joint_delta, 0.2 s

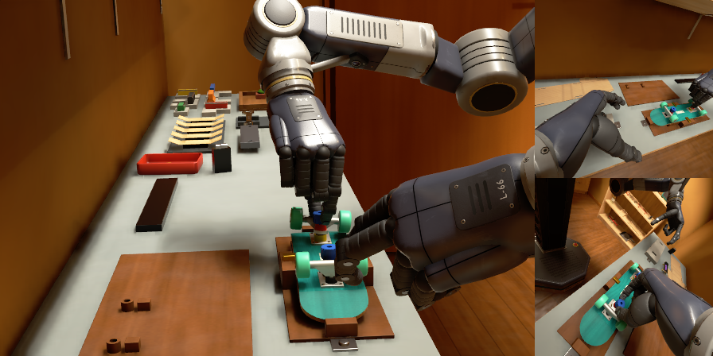R joints 32 56 -53 63 80 -104 -89, 499 -163 62, -1 -1 -100, -39 92 0, 5, tips 14 32 124, 16 59 125, 7 44 67, -10 40 59, -21 39 54. L joints -64 -12 80 125 50 -78 22, 411 153 121, 10 -70 -71, -99 -14 0, 92, tips 15 7 124, 24 -100 125, 7 -100 126, -10 -40 66, -22 -39 59. Torso joints 560. Base. Camera 466 702 331, 11 -96 -26, -99 -10 -3

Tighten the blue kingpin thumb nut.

R582418509644426604746495t504515496i502487495m500500498r500501498l500501498 L503499497499500502500501t500500500i500500500r500500500l500500500 B500500500
